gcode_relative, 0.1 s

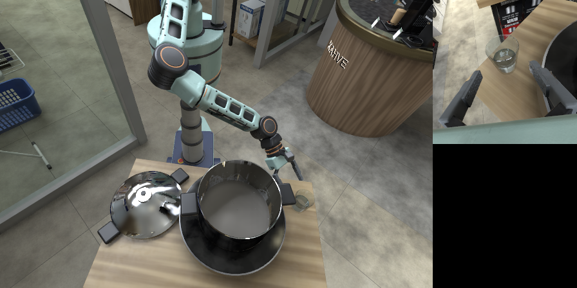R 656 420 90, 65 50 -57, 62 -79 1, 80. Camera 1029 105 815, -60 5 -80, 1 100 5

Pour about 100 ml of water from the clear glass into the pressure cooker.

G91 G1 X-15.3 Y-15.9 Z6.2 A0.0 B-0.1 C1.6 S80.0
